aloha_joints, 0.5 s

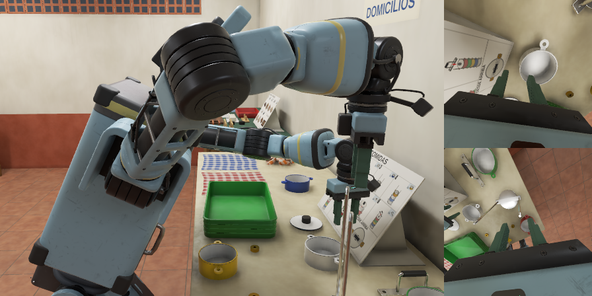R joints -1 137 38 92 131 -90 46, 480 -341 369, -1 1 -100, -30 -95 0, 40. L joints 106 -6 -69 46 68 -98 -33, 609 -25 124, 0 -1 -100, -99 -15 0, 40. Torso joints 412. Base. Camera 189 -928 580, 7 97 -25, 100 -7 0
[1.853, -0.110, -1.201, 0.803, 1.178, -1.718, -0.572, 0.36, -0.020, 2.383, 0.666, 1.604, 2.281, -1.570, 0.797, 0.37, 0.412, 0.000, 0.000, 0.000]

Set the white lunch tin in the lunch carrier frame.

[1.830, -0.107, -1.207, 0.813, 1.166, -1.701, -0.564, 0.23, -0.019, 2.382, 0.665, 1.605, 2.281, -1.569, 0.796, 0.37, 0.411, 0.000, 0.000, 0.000]
